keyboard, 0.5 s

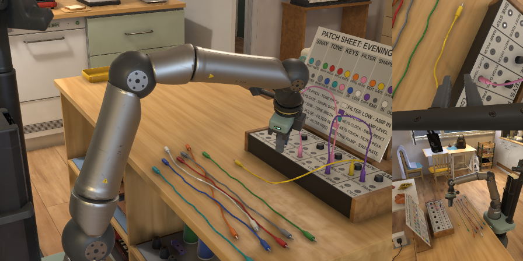R 219 554 1230, 2 93 37, 48 -34 81, 21. Base. Camera 677, 0 39 92, 100 0 0

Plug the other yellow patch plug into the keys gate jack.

> a45 f28 w38 i9 e19 j27
